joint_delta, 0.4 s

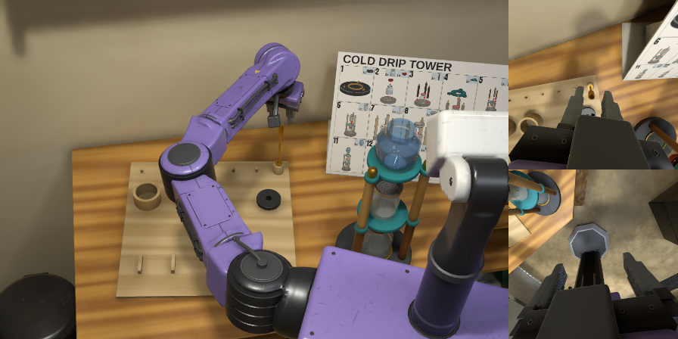R joints 146 42 68 122 101 104 -142, 342 -109 409, 0 0 -100, 0 -100 0, 94. L joints 80 47 101 65 -79 -85 40, 687 362 202, 34 -1 -94, -4 -100 0, 32. Torso joints 815. Base. Camera -529 100 1377, 65 17 -74, 28 -96 2

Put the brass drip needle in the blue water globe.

L491499495498492516495500 B500500500
